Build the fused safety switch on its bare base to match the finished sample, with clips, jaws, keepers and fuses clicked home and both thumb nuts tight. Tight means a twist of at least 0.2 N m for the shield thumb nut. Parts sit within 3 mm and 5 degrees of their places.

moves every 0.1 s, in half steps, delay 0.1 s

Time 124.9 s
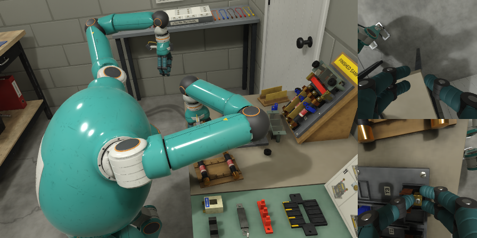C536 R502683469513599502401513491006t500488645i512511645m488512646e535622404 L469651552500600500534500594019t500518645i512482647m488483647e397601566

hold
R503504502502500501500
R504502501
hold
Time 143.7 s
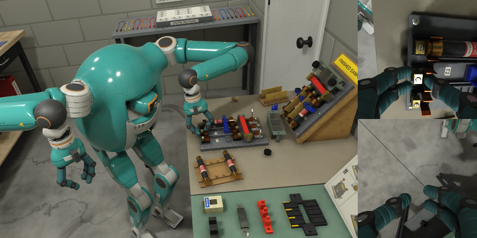C536 R414651392501600500562500578016t500483645i512516646m488516647e341602410 L503683479515599497599486503016t500518646i512484647m488485646e550630530

L509462505500494500500t500508500i500491500m500491501
L522458515500484500500t500511500i500488500m500488500
L537464530501468502500t500510500
L555472546502450504500
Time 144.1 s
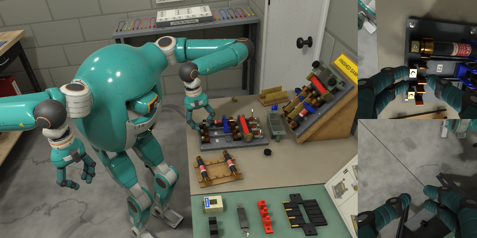C536 R414651392501600500562500578016t500483645i512516646m488516647e341602410 L505676481515599498599486509029t500524646i512478647m488478647e551625532

L567482558500438504500
L571488567500432504500e508476614
L569492573498430505500
L564494577498430505500
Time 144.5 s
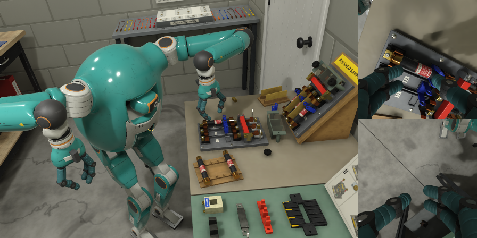C536 R414651392501600500562500578016t500483645i512516646m488516647e341602410 L518671493511599503586489549040t500529646i512472647m488472647e553621552

L561498580498430505500
L557502582497430503500
L554506583497430503500
L549508588496430502500
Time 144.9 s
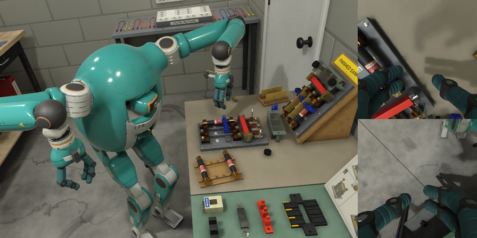C536 R414651392501600500562500578016t500483645i512516646m488516647e341602410 L531671510505600505550494586040t500529646i512472647m488472647e548615579

L546512591496430502500
L540518592496430502500
L534524588496436502500
L527532578496444500500
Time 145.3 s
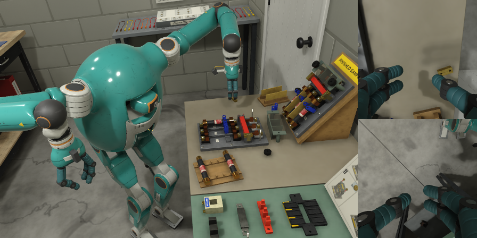C536 R414651392501600500562500578016t500483645i512516646m488516647e341602410 L540673529501600503500497600040t500529646i512472647m488472647e534606601

L518534557497458499500
L511534535499476498500e478494519
L505526515500490500500e494504507
L502512504
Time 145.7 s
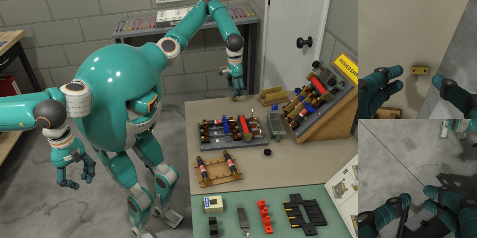C536 R414651392501600500562500578016t500483645i512516646m488516647e341602410 L544680542500600500468500595040t500529646i512472647m488472647e523600610

L500502500500500500500
L500500500
hold
hold
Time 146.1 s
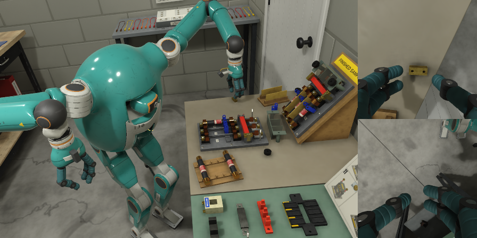C536 R414651392501600500562500578016t500483645i512516646m488516647e341602410 L545682543500600500467500594040t500529646i512472647m488472647e523600610

L500510500
L503522501
L503534501
L501538502
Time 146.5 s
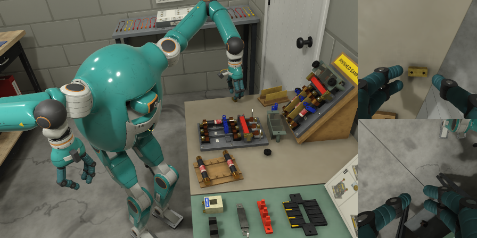C536 R414651392501600500562500578016t500483645i512516646m488516647e341602410 L545684543500600500467500595040t500529646i512472647m488472647e524601610

L500528500
L498516501
hold
Lt500495500i500504500m500503500
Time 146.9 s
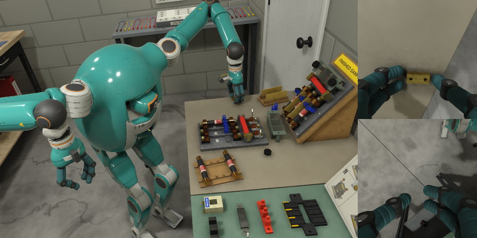C536 R414651392501600500562500578016t500483645i512516646m488516647e341602410 L545689543501600500467500595039t500529646i512473646m488473646e525602609

Lm500504500
Lt500495500
Lt500495500i500504501m500504501
Lt500494500i500504501m500504501
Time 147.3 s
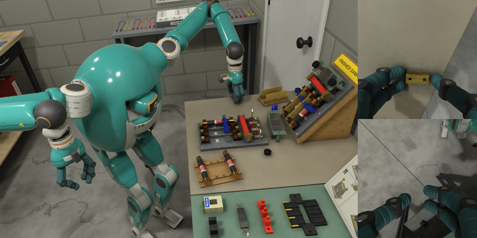C536 R414651392501600500562500578016t500483645i512516646m488516647e342602410 L545689543501600500467500595035t500527646i512475646m488476646e525602609

Li500504500m500504500
Lt500497499i500502500m500502500
Lt500495498i500504499m500503499
Lt500494498m500503499
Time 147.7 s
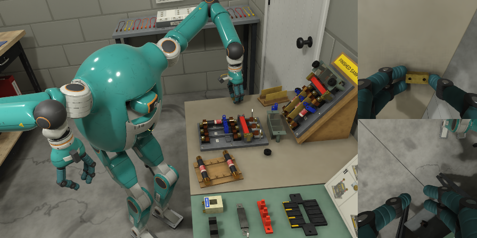C536 R414651392501600500562500578016t500483645i512516646m488516647e342602410 L545689543501600500467500595029t500524646i512477647m488478647e525602609

Li500504499m500504499
hold
hold
L499490498501496502500
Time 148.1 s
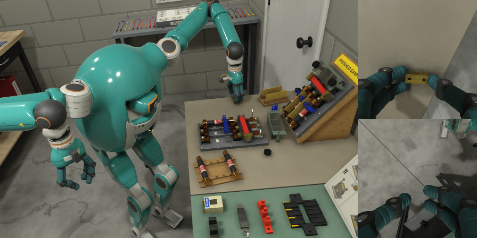C536 R414651392501600500562500578016t500483645i512516646m488516647e341602410 L545689543501600500467501595027t500522645i512478646m488480646e525602609

L499470494501492502500
L501448473500478500500
L499438452500462500500i500506499m500502500
L498444431500446500500
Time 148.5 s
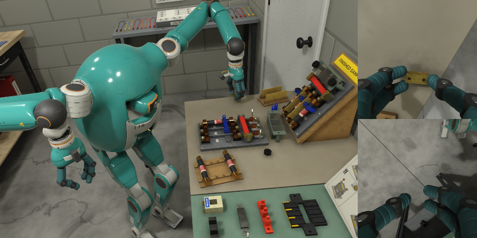C536 R414650392501600500562500578016t500483645i512516646m488516647e342602410 L545682539500600500456500590026t500522645i512478646m488480646e525602609

L499458418500434500500
L498472411500428500500
L498480411500426500500
L498488411500426500500e556534414
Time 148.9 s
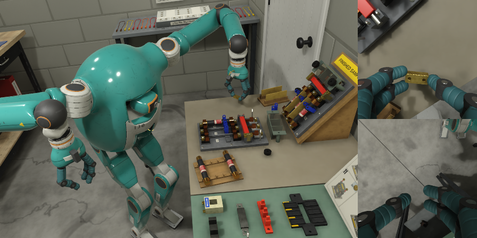C536 R414651392500600500562500578016t500483645i512516646m488516647e341602410 L545673521500600499419500559026t500522645i512478647m488480646e537609598

L497494414500428500500
L498500420499434498500
L498506431499442498500
L498508451500458500500
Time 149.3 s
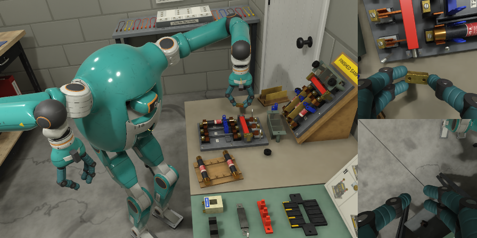C536 R414651392500600500562500578016t500483645i512516646m488516647e341602410 L544672504500600499401500513026t500522645i512478647m488480646e548616580

L498508470500474500500
L498506486497488499500
hold
hold
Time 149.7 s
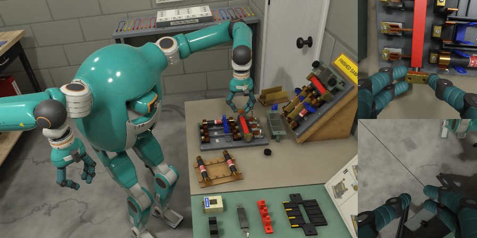C536 R414651392500600500562500578016t500483645i512516646m488516647e341602410 L544674498500600499400500496026t500522645i512478647m488480646e551619572

L501500502500500500500
hold
L503506501501500497500
L503514503500500496500
L502518504500500496500
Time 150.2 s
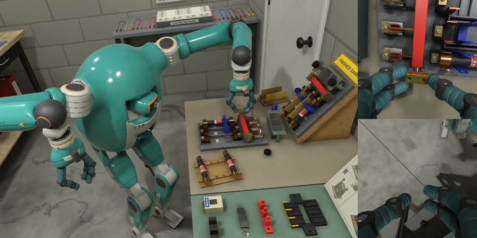C536 R414651392501600500562500578016t500483645i512516646m488516647e341602410 L544675498502600499400502496026t500522645i512478647m488480646e551619573

L501518502
L500514500
L500510500
L500506500
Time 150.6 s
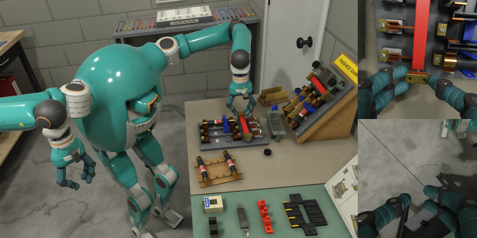C536 R414651392501600500562500578016t500483645i512516646m488516647e341602410 L545678498503600499400503495026t500522645i512478647m488480646e551620573

hold
hold
Lt500497500i500504499
Lt500499500i500501500m500501500
Lt500501500i500499500m500499500
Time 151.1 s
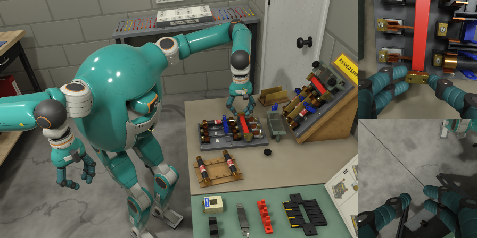C536 R414651392501600500562500578016t500483645i512516646m488516647e341602410 L545678498503600499400503496026t500523645i512478647m488480646e551620573

Lt500502500i500498500m500497500
Lt500503500i500497500m500496500
Li500497500
Lm500496500
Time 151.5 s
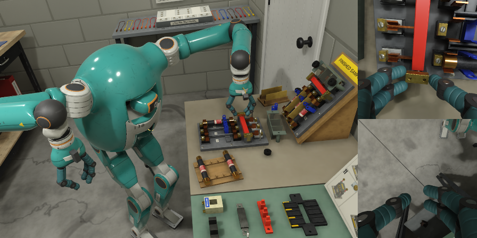C536 R414651392500600500562500578016t500483645i512516646m488516647e341602410 L545678498503600499400503496031t500525646i512476647m488478646e551620573

hold
hold
L500494500
L500486500
L500484500
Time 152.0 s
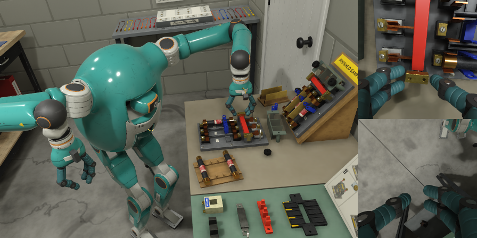C536 R414651392500600500562500578016t500483645i512516646m488516647e341602410 L545678498503600499400503496035t500526646i512474647m488474647e551620573

L503490501t500499500i500501500
L513496501501500502500m500501500
L526500500502502504500
L530502500
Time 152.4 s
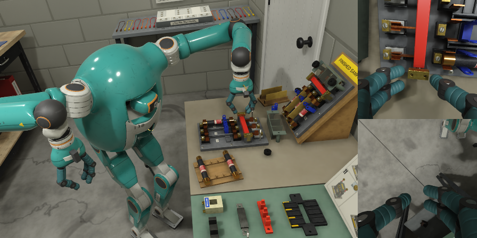C536 R414651392501600500562500578016t500483645i512516646m488516647e341602410 L546676498503600499400503496034t500526646i512475647m488474647e551619573

L529502501502502504500
L520504500501502502500
L512506502t500493498
L507508501t500490498
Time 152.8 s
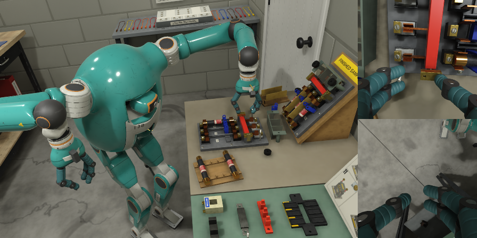C536 R413651392501600500562500578016t500483645i512516646m488516647e341602410 L550676498500600500400500498041t500533647i512475647m488475647e551620573

L507510501t500488498
Lt500486497
L507508501t500485497
Lt500483497
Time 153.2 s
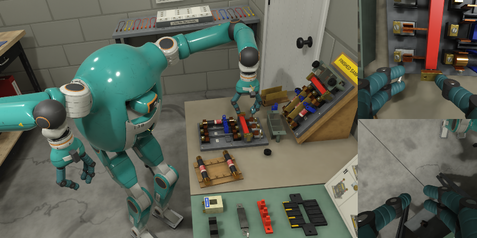C536 R413651392501600500562500578016t500483645i512516646m488516647e341602410 L550676498499600500400499498041t500533646i512475647m488475647e551620573

Lt500482496
Lt500482496
Lt500481496
Lt500480495
Lt500479495
Lt500479495
Lt500478494
Lt500477494
Lt500477493
Lt500476493
hold
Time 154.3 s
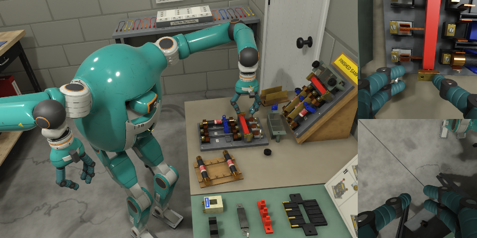C536 R413651392501600500562500578016t500483645i512516646m488516647e341602410 L549676498498600500400498498038t500530646i512475647m488475647e551620573

L516510502t500475492
L516514502
L516520502t500475492
L518524501t500475492
L519528503t500475492
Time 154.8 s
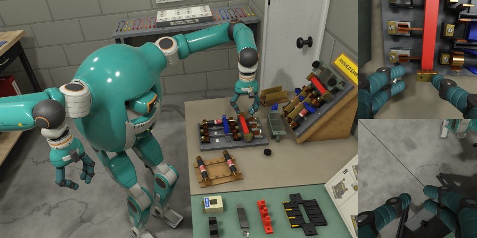C536 R413651392501600500562500578016t500483645i512516646m488516647e341602410 L549677498498600499400498499036t500528646i512475647m488475647e551621573

L520530502t500475492
L521532504t500475492
L523532503t500475492
L523532503
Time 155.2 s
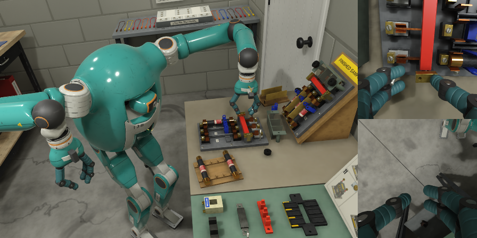C536 R413651392501600500562500578016t500483645i512516646m488516647e341602410 L548677498497600499400497499034t500526645i512475647m488475647e551621573

Lt500475493
L523526503
L523516503t500475493
L523508503
L523504503
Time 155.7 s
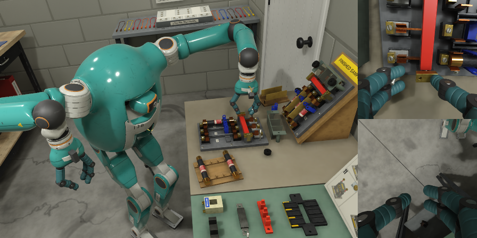C536 R413651392501600500562500578016t500483645i512516646m488516647e342602410 L548677498497600500400497499035t500527646i512475647m488475647e551621573

L520504502
Lt500473491
L520506502
Lt500473491
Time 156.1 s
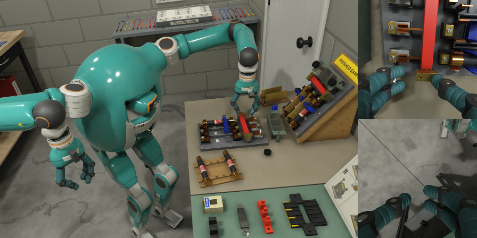C536 R413650392501600500562500578016t500483645i512516646m488516647e341602410 L549676498498600500400498499035t500527646i512475647m488475647e551621573

L520504502t500472490
L520488502
L520468502t500473490i500499500m500499500
L513466501
L489478500t500505501
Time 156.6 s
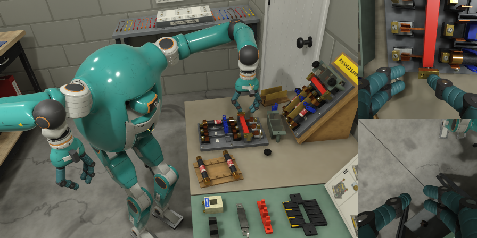C536 R413651392501600500562500578016t500483645i512516646m488516647e341602410 L551673498500600500400500498019t500511642i512475647m488475647e551619573

L471502499t500521507e499490498
L465522500t500522507e500500500
L476524500501500502500
L491512500t500506501
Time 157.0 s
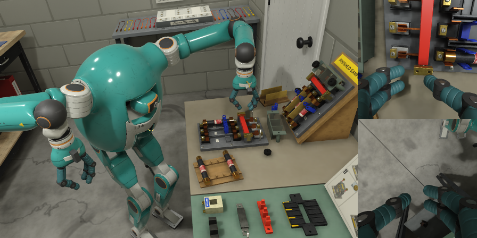C536 R414651392501600500562500578016t500483645i512516646m488516647e342602410 L546673498501600500400501498029t500521644i512474647m488474647e551618573

hold
hold
L498504501499500498500t500501500
L497510499
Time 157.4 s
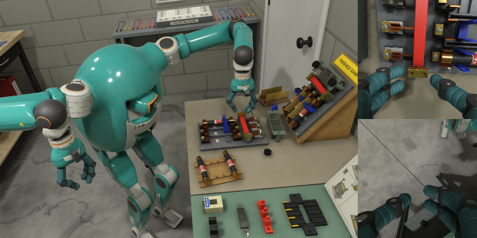C536 R414650392501600500562500578016t500483645i512516646m488516647e341602410 L545674498500600500400500498035t500526645i512474647m488474647e551619572

L500518500
L500522500
L500520500
L500514500
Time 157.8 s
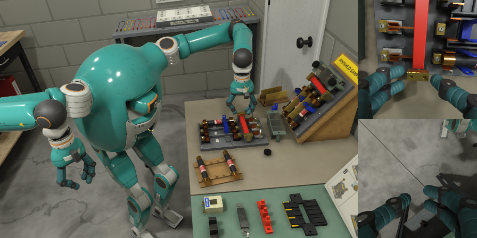C536 R414651392501600500562500578016t500483645i512516646m488516647e341602410 L545677498501600500400501498036t500527645i512474647m488474647e551620573

L500506500
hold
Lt500496500i500505500m500504500
Lt500495500m500505500
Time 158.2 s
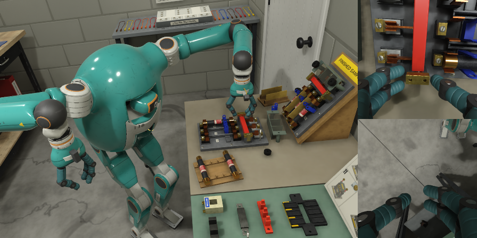C536 R414651392501600500562500578016t500483645i512516646m488516647e341602410 L545679498500600500400500498036t500527645i512474647m488474647e551621573

Li500506500m500505500
Lt500499500i500501500m500501500
Lt500499499i500501499
Lt500497499i500503499m500501499
